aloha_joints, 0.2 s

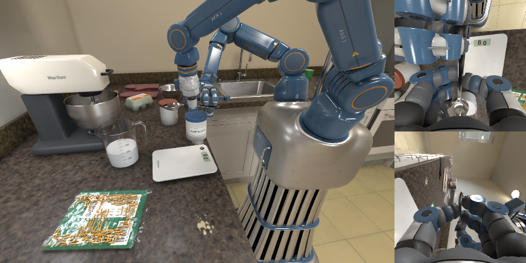R joints 20 52 21 115 72 57 -161, 420 60 1109, 0 100 1, 0 -1 100, 1, tips 0 -11 110, 15 11 113, -15 13 114. L joints 0 36 17 93 -21 60 -55, 487 73 1115, -7 -18 -98, -14 98 -17, 2, tips 0 13 106, 15 -12 109, -15 -11 109. Torso joints 275. Camera 489 649 1343, -3 -87 -50, -100 4 0
[0.005, 0.625, 0.303, 1.631, -0.371, 1.053, -0.964, 0.02, 0.000, 0.013, 0.106, 0.015, -0.012, 0.109, -0.015, -0.011, 0.109, 0.355, 0.915, 0.371, 2.014, 1.259, 0.996, -2.806, 0.01, 0.000, -0.011, 0.110, 0.015, 0.011, 0.113, -0.015, 0.013, 0.114, 0.275]

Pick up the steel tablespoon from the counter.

[0.005, 0.624, 0.304, 1.632, -0.372, 1.052, -0.964, 0.00, 0.000, 0.010, 0.104, 0.014, -0.008, 0.107, -0.015, -0.008, 0.106, 0.356, 0.914, 0.371, 2.014, 1.258, 0.997, -2.805, 0.15, 0.000, -0.020, 0.116, 0.015, 0.019, 0.118, -0.015, 0.019, 0.118, 0.275]
